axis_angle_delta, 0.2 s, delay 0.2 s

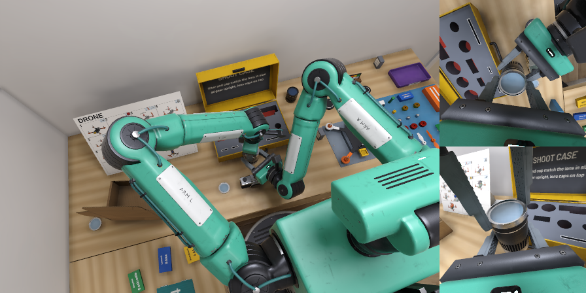R 442 80 135, 88 32 -34, 34 -94 0, 58. L 439 79 196, 1 0 -100, -82 57 -1, 58. Base. Camera 98 259 1097, 40 -8 -91, -35 -93 -8

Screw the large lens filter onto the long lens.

right position: -0.1 0.0 0.0; rotation: 0.01 -1.00 0.00 0.4; gripper: 4.8
left position: -0.1 0.0 0.1; rotation: 0.00 0.00 -1.00 48.7; gripper: 4.8
